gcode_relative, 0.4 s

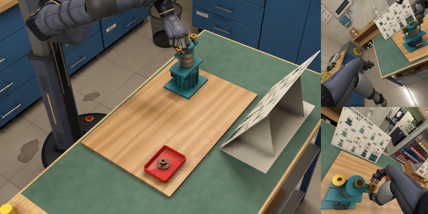R 546 -77 235, 0 -1 -100, 77 -64 0, 27, tips 12 25 124, 24 66 125, 6 67 125, -10 41 59, -22 40 54. L 392 328 331, 0 0 -100, -99 17 0, 96, tips 15 12 123, 21 -106 124, 4 -106 125, -13 -107 122, -28 -104 102. Base. Camera 908 -1399 1261, -23 68 -70, 96 29 -3

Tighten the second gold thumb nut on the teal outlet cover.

T1 G91 G1 X0.5 Y-0.4 Z-0.7 A0.3 B0.0 C-15.2 S13.0
T1 M100 (thumb) 1.9 13.1 -2.0
T1 M100 (index) -0.9 -5.2 -1.6
T1 M100 (middle) 0.0 -3.6 -1.0
T1 M100 (ring) -0.1 -0.3 -1.3
T1 M100 (little) -0.2 1.0 -2.5
